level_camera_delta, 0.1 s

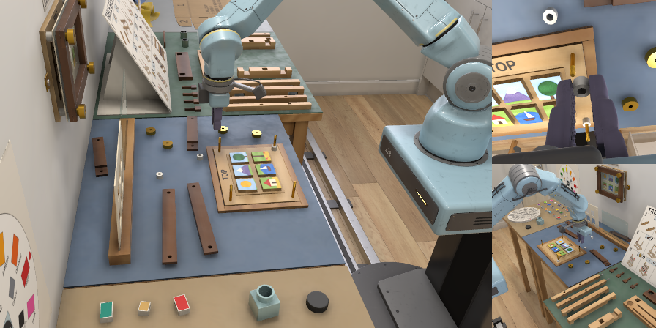R -34 555 973, -1 100 0, -21 0 98, 13. Base. Camera 640, 3 56 83, 100 -6 0

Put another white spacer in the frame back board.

R509512492500505499496 B500500500
